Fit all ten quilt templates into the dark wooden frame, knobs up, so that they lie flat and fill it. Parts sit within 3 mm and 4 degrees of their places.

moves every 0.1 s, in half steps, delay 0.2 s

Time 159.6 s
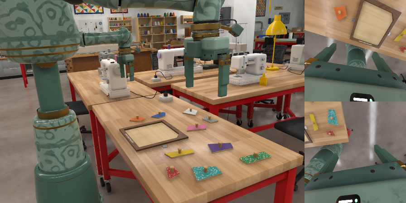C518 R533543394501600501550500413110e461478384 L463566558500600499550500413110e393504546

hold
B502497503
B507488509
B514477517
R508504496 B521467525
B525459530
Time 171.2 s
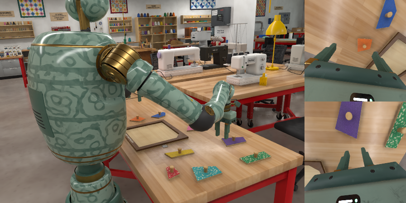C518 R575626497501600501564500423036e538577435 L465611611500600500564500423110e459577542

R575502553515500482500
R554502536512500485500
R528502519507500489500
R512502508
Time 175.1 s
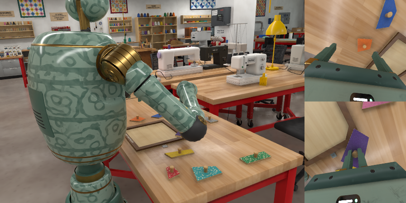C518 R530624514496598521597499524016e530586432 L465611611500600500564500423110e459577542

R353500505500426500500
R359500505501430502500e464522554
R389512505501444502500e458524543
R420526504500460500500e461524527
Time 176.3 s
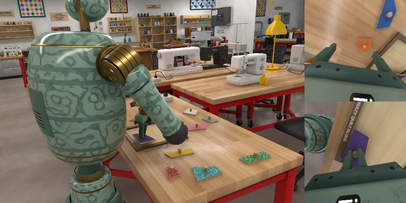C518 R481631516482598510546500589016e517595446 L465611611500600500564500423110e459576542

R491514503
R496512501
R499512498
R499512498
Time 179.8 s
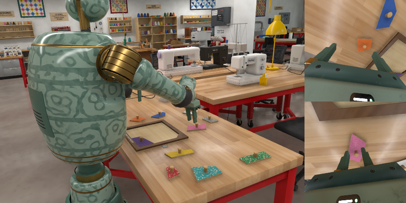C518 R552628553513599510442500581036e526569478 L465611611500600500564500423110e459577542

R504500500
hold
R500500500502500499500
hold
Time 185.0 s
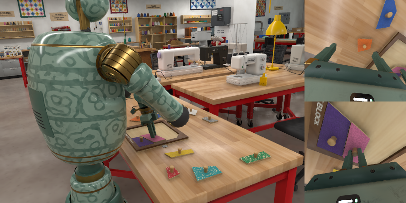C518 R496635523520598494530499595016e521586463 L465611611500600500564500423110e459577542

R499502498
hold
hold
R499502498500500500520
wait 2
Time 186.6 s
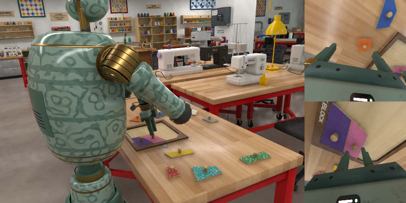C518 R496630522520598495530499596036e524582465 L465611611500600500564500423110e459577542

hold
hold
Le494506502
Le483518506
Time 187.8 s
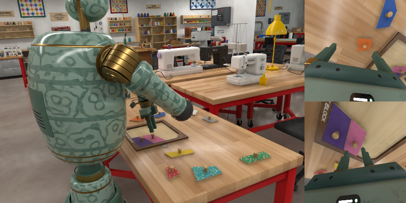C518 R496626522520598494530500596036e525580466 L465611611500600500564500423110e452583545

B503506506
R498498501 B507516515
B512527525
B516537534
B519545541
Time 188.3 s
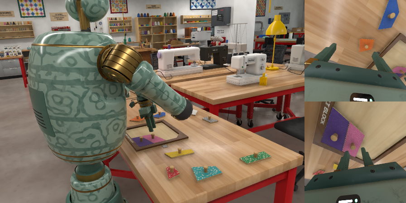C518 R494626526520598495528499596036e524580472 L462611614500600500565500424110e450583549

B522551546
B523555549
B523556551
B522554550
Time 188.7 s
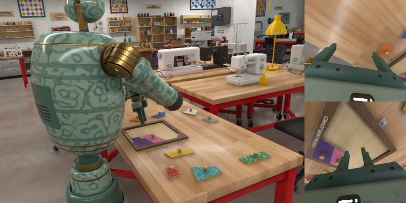C518 R481626553521598497516499599036e518580502 L439611636500600500574500432110e435583570

B521550545
B519544539
B515535532
B511525523
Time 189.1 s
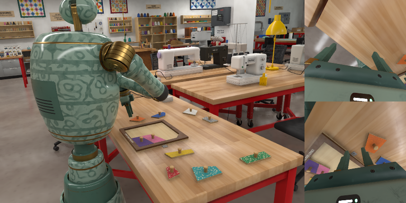C518 R460626584521598500502500600036e504580538 L406611660500600500583500444110e412583594

B506514513
hold
hold
hold
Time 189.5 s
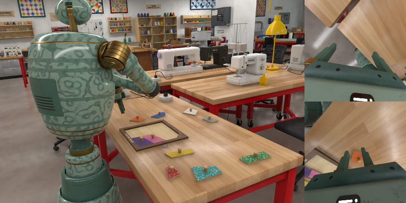C518 R448626597521598501495500600036e495580555 L390611670500600500586500450110e400583604

hold
hold
hold
hold
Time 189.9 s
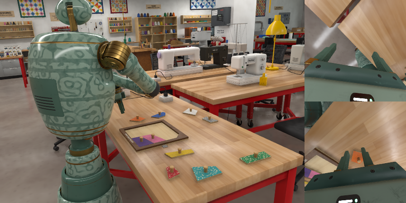C518 R448626597521598502495500600036e495580555 L389611670500600500586500450110e400583604

E493500
E472498
E440496
E405494
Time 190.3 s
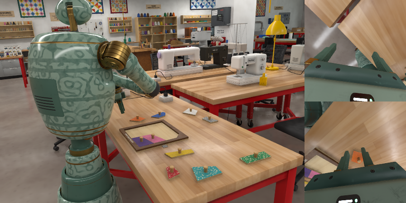C518 R448626597521598502495499600036e495580555 L389611670500600500586500450110e400583604

E377492
E361491
E358491
E368491
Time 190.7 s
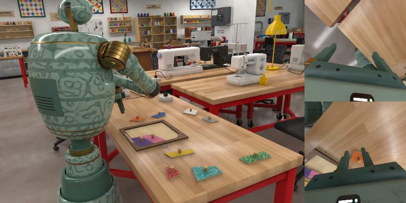C518 R448626597521598502495500600036e495580555 L389611670500600500586500450110e400583604

E392493
E426495
hold
hold
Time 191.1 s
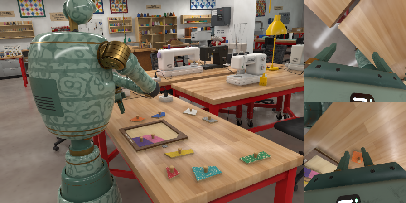C518 R448626597521598502495500600036e495580555 L389611670500600500586500450110e400583604

hold
hold
hold
hold
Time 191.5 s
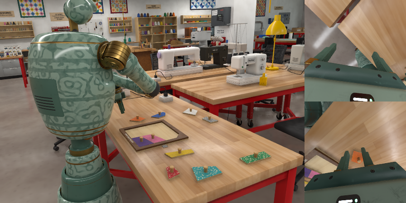C518 R448626597521598502495500600036e495580555 L389611670500600500586500450110e400583604

hold
R512500500501504503500
R528500500500508507500
R561500498500518516500
R589502498499526525500
R592504500501528526500e554510427
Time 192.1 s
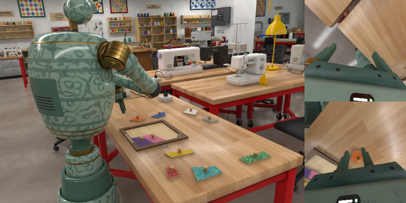C518 R451626597519598501498499600036e498580553 L389611670500600500586500450110e400583604

R576506500502524520500e538510439
R544508500501514510500
R517508498
hold
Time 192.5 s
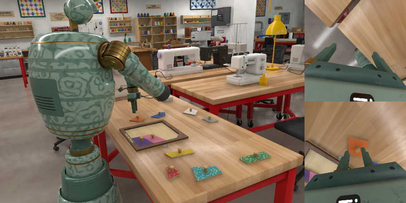C518 R468627598502600500516500599036e508582539 L390611670500600500586500450110e400583604

R500500500500500500500
hold
hold
hold
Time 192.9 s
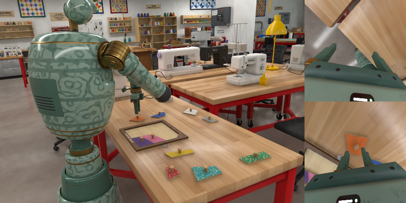C518 R471628598500600500518500598036e509582537 L389611670500600500586500450110e400583604

hold
hold
R498498499
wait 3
R499508502
R500520504
R500532504
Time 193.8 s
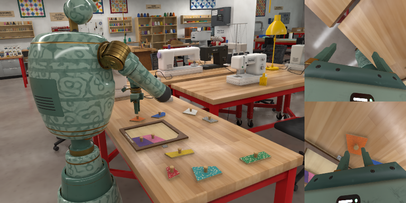C518 R470628598500600500518500598036e509582538 L389611670500600500586500450110e400583604

R498538503
R497532501
R498524499
hold
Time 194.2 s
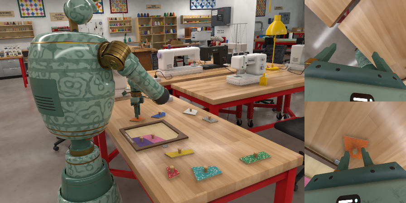C518 R470635599500600500518500598036e507585537 L389611670500600500586500450110e400583604

hold
R500500500
R500500500500500500464
hold
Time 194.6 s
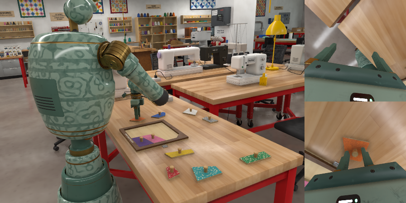C518 R470637599500600500518500598036e506586536 L389611670500600500586500450110e400583604

hold
hold
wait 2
R501490498
R501476498
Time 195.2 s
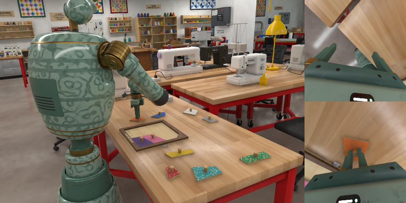C518 R470637599500600500518500598016e506586536 L389611670500600500586500450110e400583604

R506454494500494500500
R515440486500484500500e529476498
R537450464500464500500e540478470
R561468443500442500500e548482440
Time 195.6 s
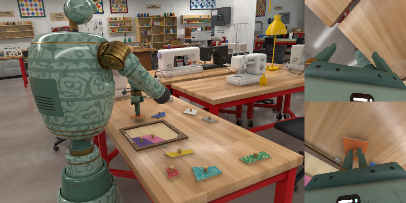C518 R471630598500600500515500599016e508584536 L389611670500600500586500450110e400583604

R578486425497422501500e551484412
R586496416498414499500
R589502413498412499500
R585504417498416499500
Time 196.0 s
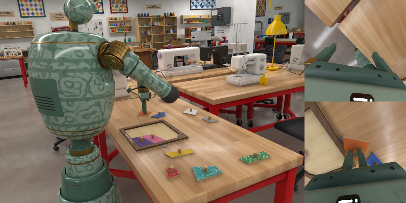C518 R482624588500600501478499598016e517580525 L389611670500600500586500450110e400583604

R569516433498430499500
R549528452498450499500e505492436
R527530474500472500500e493504464
R510524490
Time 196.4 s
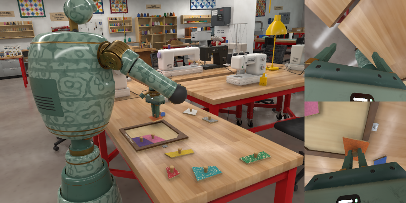C518 R500627570500600500424500566016e525575503 L389611670500600500586500450110e400583604

R501512498
R498504499
hold
hold
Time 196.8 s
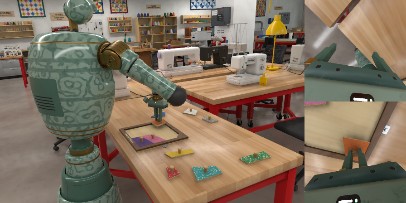C518 R503631568500600500419500559016e523575498 L389611670500600500586500450110e400583604

R498500503500498500500
R499504506
R499506506
R497506505
R498506503500498500500
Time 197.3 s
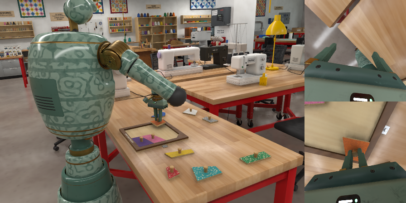C518 R503632569500600500419500559016e523576499 L389611670500600500586500450110e400583604

R499508502
R500512500500500500500
R498512499
R500508500
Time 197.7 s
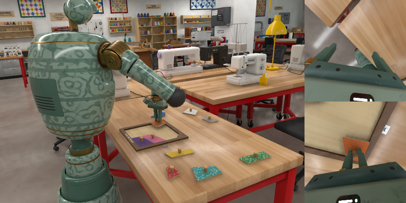C518 R502633569500600500418500558016e522577500 L389611670500600500586500450110e400583604

R502506501
hold
R500502500
hold
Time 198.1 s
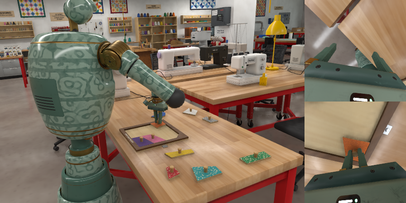C518 R502636570500600500419500558016e522578500 L389611670500600500586500450110e400583604

hold
R500502500500500500520
hold
hold
hold
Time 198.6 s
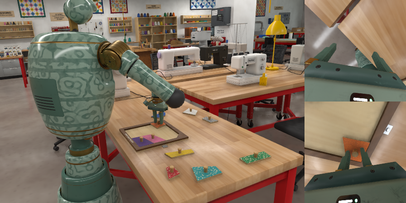C518 R503636570500600500419500558036e522578500 L389611670500600500586500450110e400583604

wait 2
R500488500
R500476500
R509462501500502500500
R521456503501504498500
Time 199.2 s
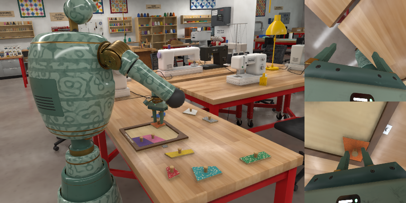C518 R502634570500600500419500558036e522578500 L389611670500600500586500450110e400583604

R551468508504512498500
R583488513505520496500
R606498517506524494500
R618498520506526494500e505492499
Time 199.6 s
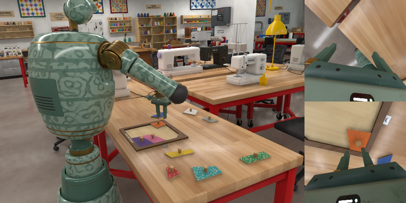C518 R510628571501600502423500563036e525573500 L389611670500600500586500450110e400583604

R622498520507528492500
R623500518507528492500
R623500518506528490500
R623500518506528490500
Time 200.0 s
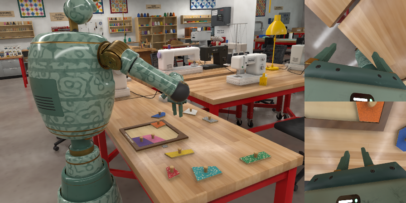C518 R535627575506600505436500577036e527571500 L389611670500600500586500450110e400583604

R625498519506528490500
R621498519506528490500
R612498518504526489500
R598500515503522490500
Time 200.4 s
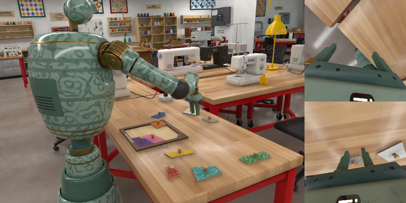C518 R562627579513599507453500589036e528570507 L389611670500600500586500450110e400583604

R566500510502514492500
R535498504501508494500
R512498503
hold
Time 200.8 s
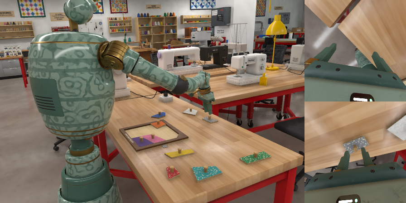C518 R579628582518598507466500594036e528568518 L390611670500600500586500450110e400583604

hold
hold
R502508501
R503518502
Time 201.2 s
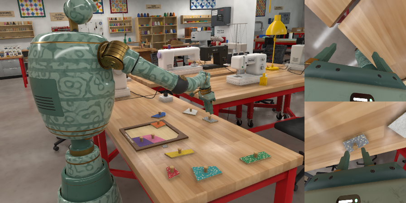C518 R580627582520598507467500594036e528568520 L389611670500600500586500450110e400583604

R502528504
R502534504
R502532501
R498524499
